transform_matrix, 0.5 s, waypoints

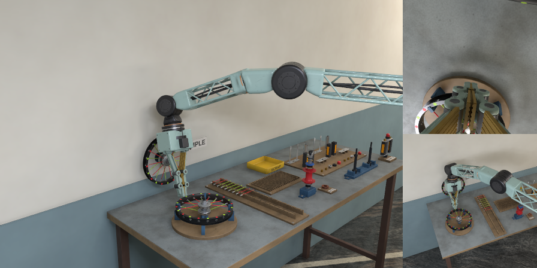R 1060 -106 81, -17 28 -95, -62 -78 -12, 0. Base. Camera 802 1319 733, 12 -95 -28, -99 -12 0
matrix: 0.769 -0.616 -0.171 1.060 -0.562 -0.779 0.276 -0.106 -0.304 -0.116 -0.946 0.081; gripper: 0.000
base: 0.000 0.000 0.000

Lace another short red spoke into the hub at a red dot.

matrix: 0.960 -0.183 -0.210 0.989 -0.170 -0.982 0.082 -0.169 -0.221 -0.043 -0.974 0.078; gripper: 0.012
